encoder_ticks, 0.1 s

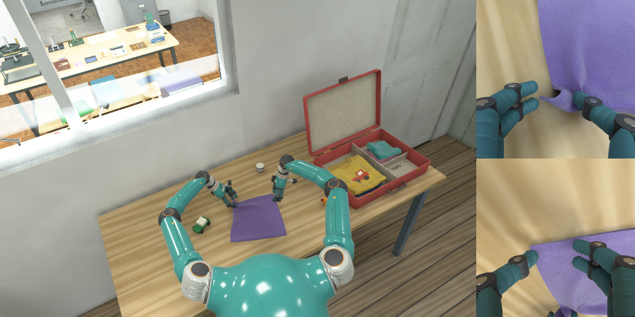R joints 114 46 -92 60 -65 69 34, 649 -109 37, 1 25 -97, -100 1 -1, 41, tips 0 -30 145, 12 28 146, -12 28 146. L joints 100 51 -75 60 -58 66 -159, 646 107 29, 0 -57 -82, -100 1 -1, 41, tips 0 30 145, 12 -29 146, -12 -28 146. Torso joints 395. Base. Camera -478 44 1334, 74 1 -67, -7 -99 -9
3340,2566,1000,2726,1310,2834,2438,41,0,-30,145,12,28,146,-12,28,146,3185,2623,1193,2727,1387,2798,241,41,0,30,145,12,-29,146,-12,-28,146,395,0,0,2048

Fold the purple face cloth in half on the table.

3340,2561,1001,2711,1312,2840,2429,40,0,-29,145,12,28,146,-12,28,146,3187,2616,1195,2709,1388,2805,233,40,0,29,145,12,-28,147,-12,-28,146,395,0,0,2048
